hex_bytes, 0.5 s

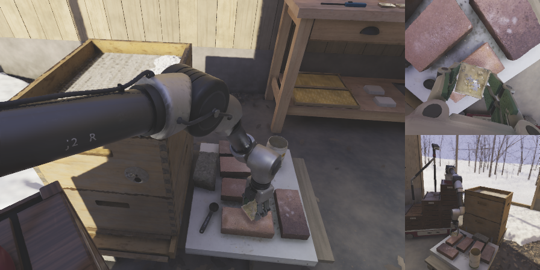R 202 774 502, 3 100 1, 49 0 -87, 60. Camera 931, 1 65 76, 100 -1 0

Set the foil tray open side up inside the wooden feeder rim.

7D77503708008008007CA
